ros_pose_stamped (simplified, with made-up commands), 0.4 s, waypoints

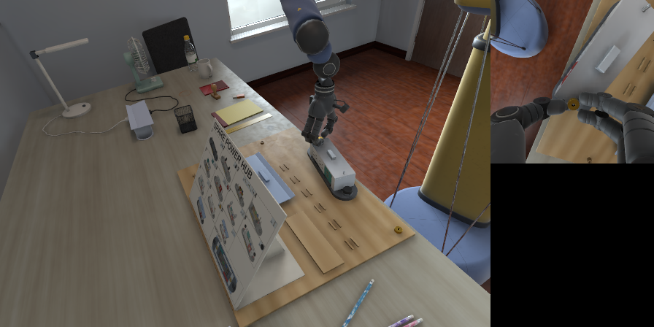R 536 -334 83, 6 1 -100, 99 10 6, 18, tips 0 -21 158, 15 20 160, -15 20 160. Camera 1191 188 707, -41 -64 -65, -77 62 -13
pose: {position: {x: 0.5363, y: -0.3339, z: 0.0829}, orientation: {x: 0.671, y: 0.741, z: 0.023, w: 0.016}}
gripper: {position: 0.0180}
thumb: {thumb_x: 0.0000, thumb_y: -0.0207, thumb_z: 0.1582}
index: {index_x: 0.0152, index_y: 0.0199, index_z: 0.1599}
middle: {middle_x: -0.0152, middle_y: 0.0197, middle_z: 0.1597}

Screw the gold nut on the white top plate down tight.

pose: {position: {x: 0.5371, y: -0.3348, z: 0.0831}, orientation: {x: 0.354, y: 0.935, z: 0.029, w: 0.006}}
gripper: {position: 0.0179}
thumb: {thumb_x: 0.0000, thumb_y: -0.0212, thumb_z: 0.1582}
index: {index_x: 0.0152, index_y: 0.0200, index_z: 0.1601}
middle: {middle_x: -0.0152, middle_y: 0.0202, middle_z: 0.1596}
